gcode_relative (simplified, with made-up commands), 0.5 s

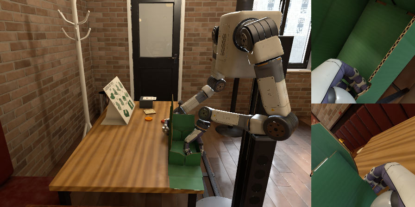R 332 -110 865, -26 94 -23, 96 28 5, 53, tips 14 15 124, 19 83 125, 4 83 125, -13 86 121, -27 79 109. L 234 84 821, -22 31 -93, -94 19 28, 31, tips 15 -20 124, 20 -61 123, 4 -71 125, -13 -65 122, -28 -67 109. Base. Camera 417 995 1413, 2 -94 -33, -100 -2 0

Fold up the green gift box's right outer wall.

T1 G91 G1 X0.6 Y11.9 Z2.1 A0.0 B0.0 C0.0 S54.9
T1 M100 (thumb) 0.0 -1.1 0.5
T1 M100 (index) 0.4 1.5 -0.2
T2 G91 G1 X0.0 Y0.0 Z0.0 A0.0 B0.0 C0.0 S31.9
